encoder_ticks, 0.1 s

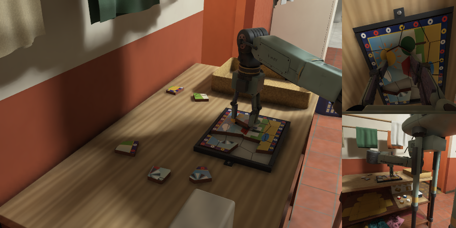R joints -74 98 78 132 76 94 60, 569 43 52, 0 0 -100, -87 48 0, 53. Torso joints 554. Base. Camera 647 1018 560, 14 -87 -47, -99 -16 0
1202,3158,2937,3553,2918,3114,2728,53,554,0,0,2048

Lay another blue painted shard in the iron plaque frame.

1202,3155,2941,3555,2923,3111,2728,48,554,0,0,2048
